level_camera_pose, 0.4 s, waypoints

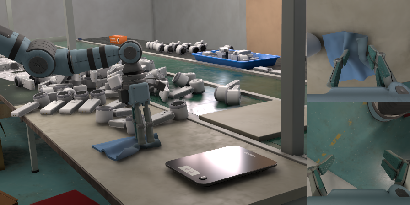R -345 355 507, 0 100 0, 29 0 96, 120. L -55 376 1222, 7 100 -5, 35 -7 -93, 52. Camera 1163, -1 23 97, 100 6 0
R414589377500600500529500596120 L486594555507600495535493407052

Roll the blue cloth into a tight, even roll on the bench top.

L477587546500600500535500406060
